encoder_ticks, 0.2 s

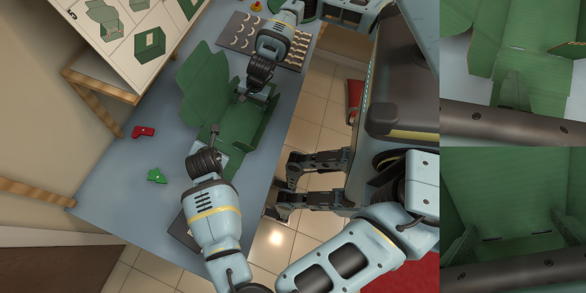R joints 105 28 -102 109 -104 78 -5, 419 -86 15, 0 0 -100, 100 -1 0, 108. L joints 103 58 -97 111 -82 46 -51, 470 171 65, 10 -57 -81, -99 6 -16, 0. Torso joints 422. Base. Camera 369 444 726, 12 -40 -91, -93 -38 5
3237,2364,893,3293,860,2933,1986,108,3218,2704,950,3310,1114,2567,1465,0,422,0,0,2048

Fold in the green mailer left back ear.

3225,2362,881,3286,837,2918,1989,108,3267,2658,948,3234,1102,2578,1441,0,420,0,0,2048
